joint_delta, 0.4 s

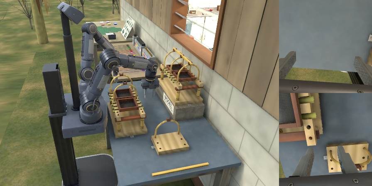R joints -8 22 6 94 -23 70 -66, 458 -176 291, -1 0 -100, 100 -1 -1, 44. L joints 13 10 -22 120 -20 41 -20, 311 398 171, 0 0 -100, 1 -100 0, 110. Torso joints 572. Base. Camera 53 -1481 1093, 22 84 -50, 97 -24 1

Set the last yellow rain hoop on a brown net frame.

R591572473413493473386500 B500500500
